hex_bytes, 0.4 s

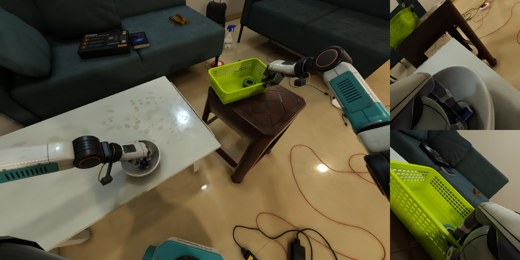R 299 408 499, -14 97 18, -57 -23 79, 0, tips 15 42 122, 21 56 121, 4 52 123, -12 49 120, -28 51 106. L -209 570 213, 0 100 0, -85 0 -53, 9, tips 15 -35 122, 20 -60 122, 4 -58 123, -12 -55 119, -28 -57 107. Camera 593, 0 84 55, 100 0 0

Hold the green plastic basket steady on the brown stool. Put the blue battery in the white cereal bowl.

800800800800800800FFF7F975284280485A8197F88728327FA81F80D800800800800800800800800800E248138DC84F80477C8237F679B8268057E1808800800800
